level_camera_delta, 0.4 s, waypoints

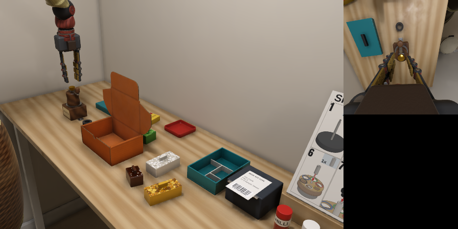R -420 434 1283, -1 100 4, -78 2 -63, 37. Base. Camera 625, 1 43 90, 100 -2 0

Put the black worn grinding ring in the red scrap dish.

R545498445517527508517 B500500500
